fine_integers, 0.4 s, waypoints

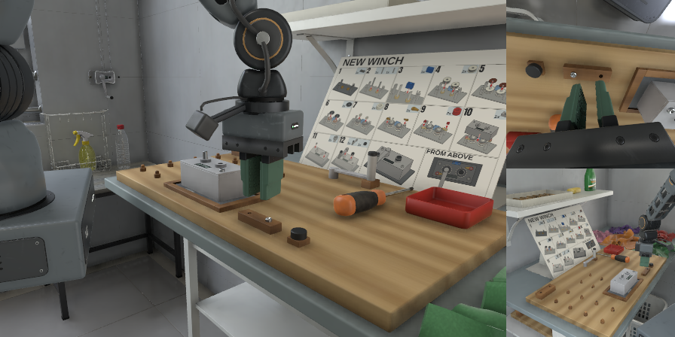R 413 -124 73, 0 1 -100, -59 81 1, 17. Camera 234 -589 219, 33 92 -24, 94 -34 0
41255,-12442,7329,-9760,29807,154,1678

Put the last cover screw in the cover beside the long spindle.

41885,-14312,5898,-13093,28542,68,1678
